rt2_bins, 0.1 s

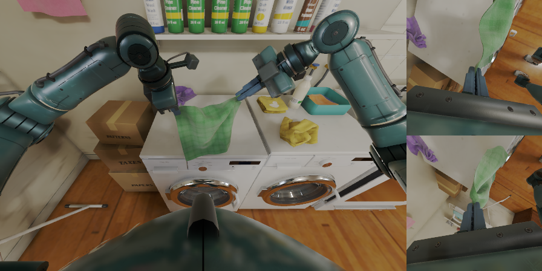R 478 -113 1159, 24 63 -74, -72 -40 -57, 2. L 463 83 1117, 39 -13 -91, -91 -22 -35, 2. Base. Head 0 45. Camera 111 0 1358, 71 0 -71, 0 -100 0

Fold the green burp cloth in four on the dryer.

0 126 128 123 132 136 121 255 127 130 126 132 131 126 254 128 128 128 128 128
